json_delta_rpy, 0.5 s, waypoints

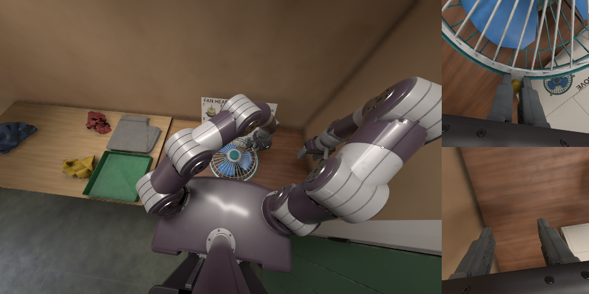R 327 -365 229, -1 0 -100, -1 100 0, 60. L 387 -149 142, 0 0 -100, 87 50 0, 13. Base. Camera 3 6 874, 45 6 -89, 13 -99 0

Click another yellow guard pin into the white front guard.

{"right": {"position": {"x": 0.9, "y": -0.4, "z": -0.3}}, "left": {"position": {"x": -0.3, "y": 0.8, "z": -2.0}, "rotation": {"roll": 0.1, "pitch": 0.1, "yaw": 0.0}, "grip": 0.26}, "base": {"forward": 0.1, "left": 0.0, "turn_left": 0.0}}
